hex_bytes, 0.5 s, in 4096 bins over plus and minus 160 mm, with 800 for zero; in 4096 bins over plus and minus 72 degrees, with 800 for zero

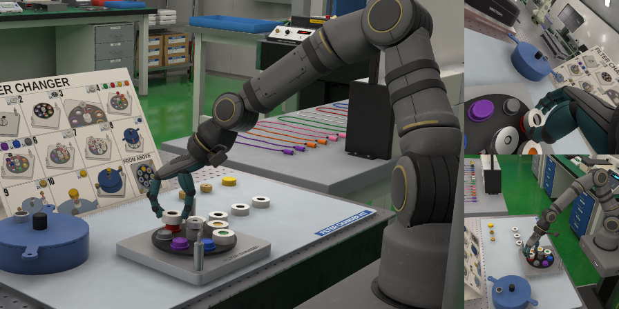R -89 458 1306, 0 100 0, -98 0 22, 32, tips 13 16 105, 20 59 105, 5 60 105. Base. Camera 537, 1 26 97, 100 -4 0

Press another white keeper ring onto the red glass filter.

80180486E800800800CC7800800800800800800800800800800800800
